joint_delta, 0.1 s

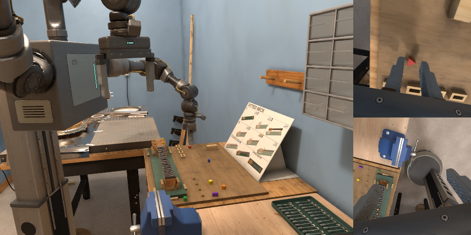R joints 152 39 -124 130 -68 41 -142, 381 -280 1343, 0 0 -100, -70 -72 0, 110. L joints 83 61 -118 86 -56 -1 -49, 458 520 934, 0 0 -100, 27 -96 0, 26. Torso joints 905. Base. Camera 577 -877 1417, -13 96 -23, 99 13 -4

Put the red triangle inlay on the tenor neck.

L496499500498504498500500 B500500500
